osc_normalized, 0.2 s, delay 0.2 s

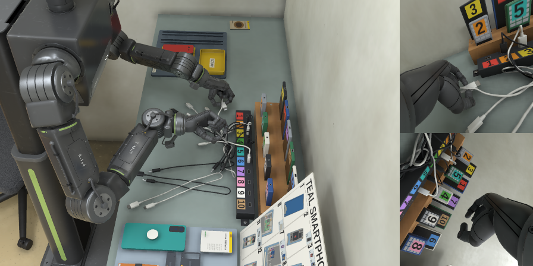R 465 -50 156, 85 -51 -14, 53 83 17, 5, tips 15 27 91, 15 52 92, 5 36 62, -9 34 55, -18 33 50. L 450 225 25, 25 -22 -94, -91 -38 -16, 4, tips 14 -26 90, 15 -49 92, 5 -38 54, -8 -35 49, -18 -35 44. Base. Camera 492 -991 1109, -7 70 -71, 99 11 0

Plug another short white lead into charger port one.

[0.024, 0.138, -0.021, 0.000, 0.000, 0.000, 0.88, 0.000, 0.000, 0.000, 0.000, 0.000, 0.000, 0.000, 0.000, 0.000, 0.000, 0.000, 0.000, 0.000, 0.000, 0.000, 0.005, -0.025, 0.032, 0.156, -0.081, -0.143, 1.00, 0.000, 0.000, 0.000, 0.000, 0.000, 0.000, 0.000, 0.000, 0.000, 0.000, 0.000, 0.000, 0.000, 0.000, 0.000, 0.000, 0.000, 0.000]
